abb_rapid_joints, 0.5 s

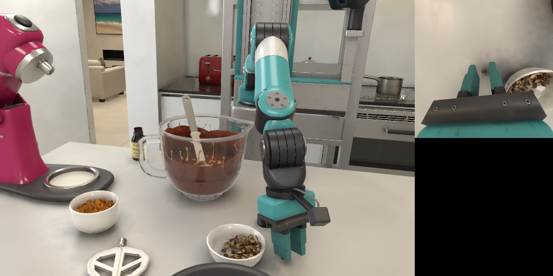R joints -8 64 64 -10 40 154, 850 22 34, 17 15 -97, 65 -76 0, 22. Torso joints 775. Camera 1377 -13 418, -92 -22 -32, -23 97 1
MoveAbsJ [-7.8,64.5,64.4,-9.5,39.5,154.0], vmax, fine, tool0;
g_MoveTo 22.3;
Set_torso [775.0];

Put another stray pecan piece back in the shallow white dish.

MoveAbsJ [-9.8,68.6,58.4,-3.8,46.4,163.3], vmax, fine, tool0;
